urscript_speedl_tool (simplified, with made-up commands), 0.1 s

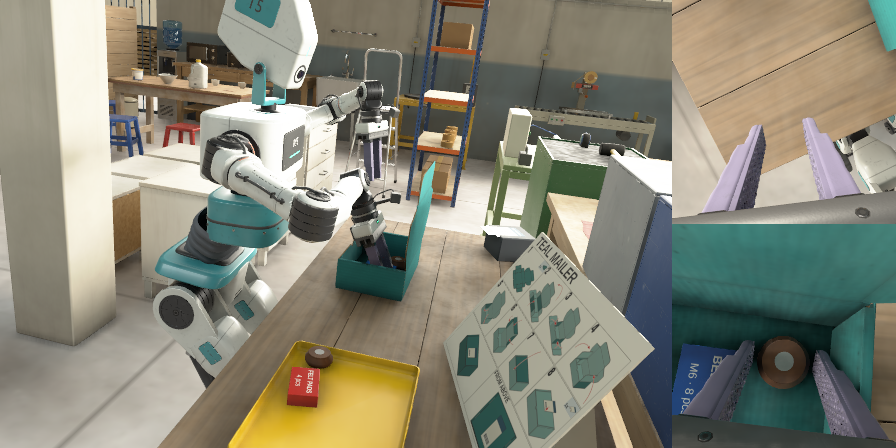R 181 558 1259, 41 90 -13, -30 0 -95, 61. L 155 397 1693, 14 99 -9, -52 0 -85, 40. Base. Camera 579, 3 32 95, 100 -9 0

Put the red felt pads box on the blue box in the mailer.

right: speedl(in_tool([0.043, 0.001, -0.090, 0.00, 0.00, 0.00]), a=5)
right: rq_move(133)
left: speedl(in_tool([0.000, 0.000, 0.000, 0.00, 0.00, 0.00]), a=5)
left: rq_move(176)
set_base([0.000, 0.000, 0.00])
